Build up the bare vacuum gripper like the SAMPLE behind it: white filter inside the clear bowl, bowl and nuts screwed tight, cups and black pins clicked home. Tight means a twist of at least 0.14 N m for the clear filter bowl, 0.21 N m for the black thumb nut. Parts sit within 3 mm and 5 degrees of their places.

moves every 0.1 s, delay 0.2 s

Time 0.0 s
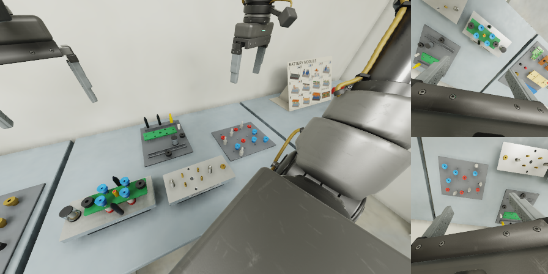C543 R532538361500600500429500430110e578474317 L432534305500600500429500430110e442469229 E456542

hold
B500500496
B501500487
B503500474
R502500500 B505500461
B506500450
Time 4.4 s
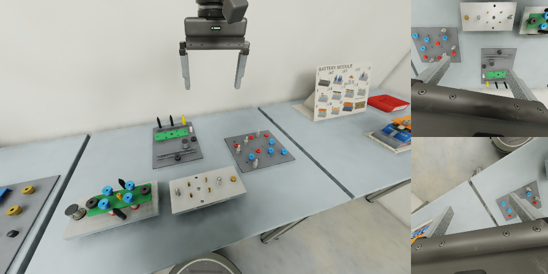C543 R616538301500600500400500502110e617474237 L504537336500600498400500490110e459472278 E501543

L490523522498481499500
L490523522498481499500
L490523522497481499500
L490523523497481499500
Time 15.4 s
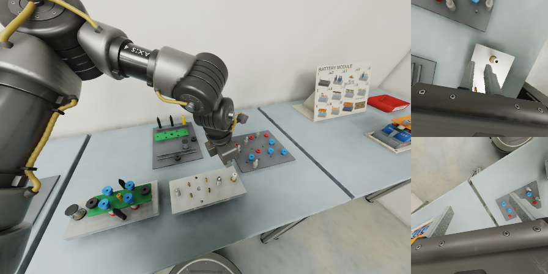C543 R616538301500600500400500501110e617474236 L513596327520597510546499411020e441509319 E501543

L465505534497481506500
L465504533497482505500
L465504534497482504500
L464505535496481504500
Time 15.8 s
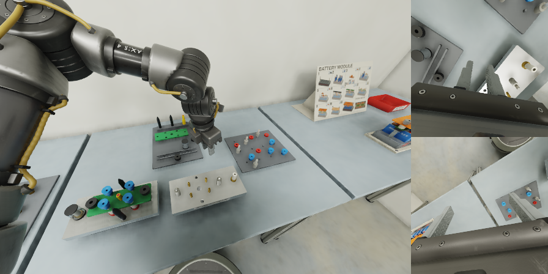C543 R616538301500600500400500501110e617474237 L500598340511599509566500425041e435510320 E501543

L465505534496481505500
L467506533496482504500
L467508532495482504500
L472513526496485503500
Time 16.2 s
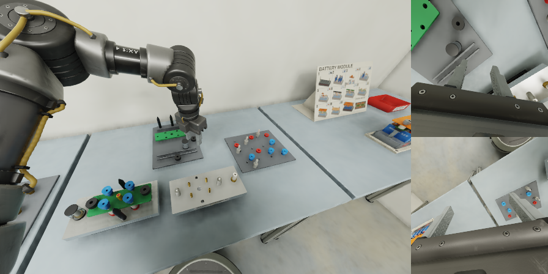C543 R616538301500600500400500501110e617474236 L485600354504600505584500445046e431513321 E501543

L483519516497490502500
L492518507499494501500
L498509502
hold
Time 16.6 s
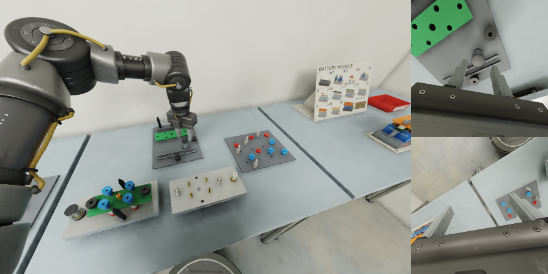C543 R616538301500600500400500501110e617473236 L477607362500600500592500460046e431519324 E501543

L500499500500500500500
hold
hold
L500510501
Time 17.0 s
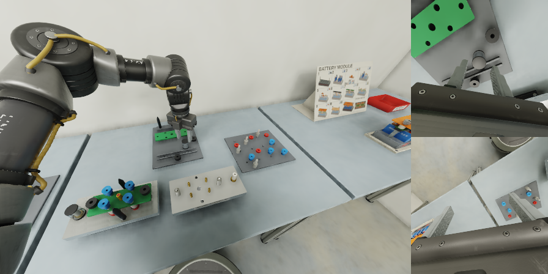C543 R616538301500600500400500501110e617474237 L477607362500600500592500461046e431519324 E501543

L500519501
L500522501
L500518501
L500510500
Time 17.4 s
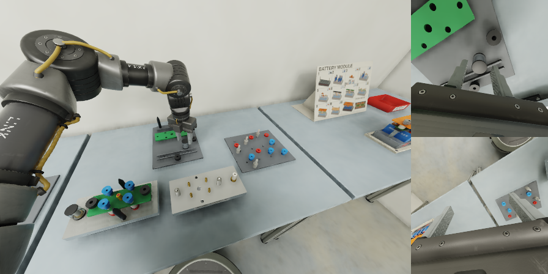C543 R616538301500600500400500501110e617474236 L477613363500600500592500461046e431524326 E501543

hold
hold
hold
L500500500500500500460
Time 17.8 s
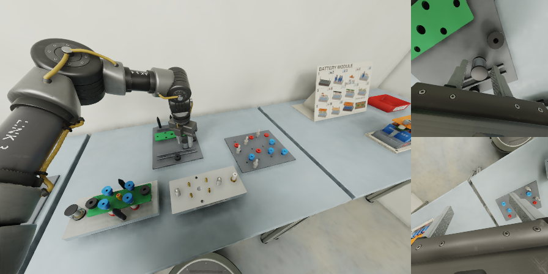C543 R616538301500600500400500501110e617474236 L477616363500600500592500460046e431525326 E501543

L500500500500500500460
L500500500500500500460
L500500500500500500461
hold
hold
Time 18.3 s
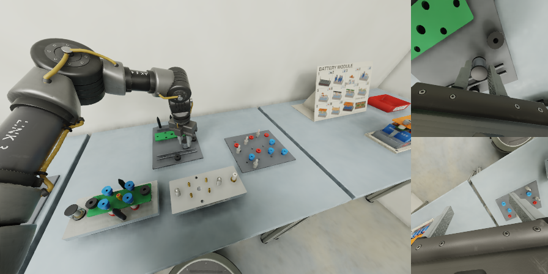C543 R616538301500600500400500501110e617474236 L477616363500600500592500460029e431525326 E501543

L499499500
L499493500
L500486499
L504478496500498500500
L509473491500495500500
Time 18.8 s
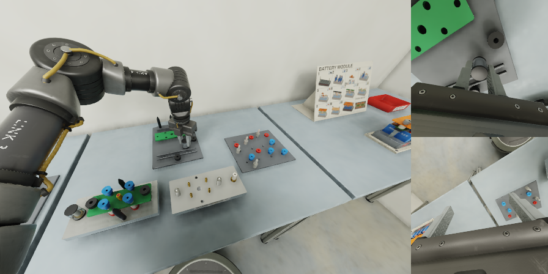C543 R616538301500600500400500501110e617474236 L477614363500600500592500460029e431523326 E501543

L520475480500489500500e509482494
L530481470500484500500e515481493
L535485464500482501500e520483493
L535486464499481500500e520488494
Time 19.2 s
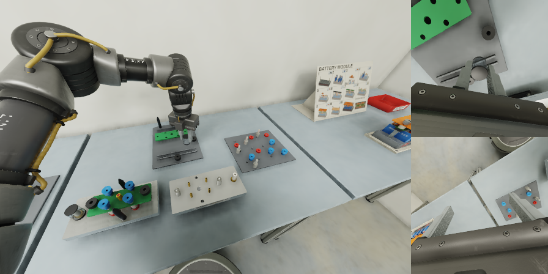C543 R616538301500600500400500502110e617474236 L485604355500600500597500475029e434516323 E501543

L535487464499481500500e520490494
L534487465500481500500e524485491
L535487464500481500500e526485490
L536486463499481500500
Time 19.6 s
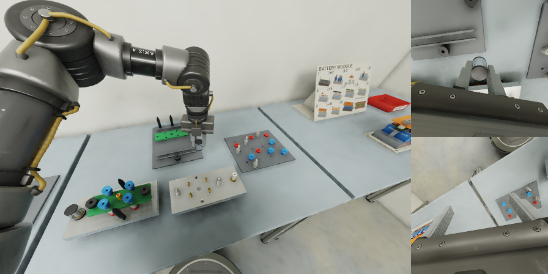C543 R616538301500600500400500501110e617473236 L498598342500600500600500499029e443510320 E501543

L536487463499481500500
L535487465500481500500e529490488
L535489465500481500500e530486484
L533492466500482499500e529491486
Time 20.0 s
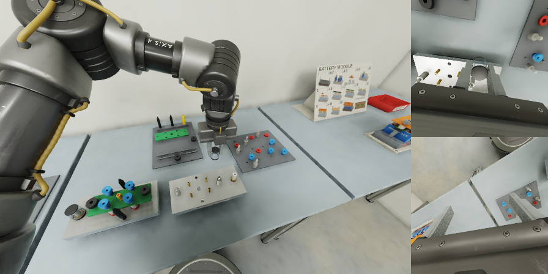C543 R616538301500600500400500501110e617474236 L513593326500600500596500526029e455506316 E501543

L524504475500487499500
L512514486499492500500
L504513496499496500500
L501505500
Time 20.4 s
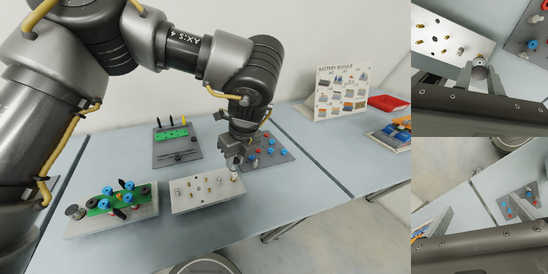C543 R616538301500600500400500501110e616474237 L525593314500600500588500548029e465506313 E501543

L500500500
hold
hold
hold
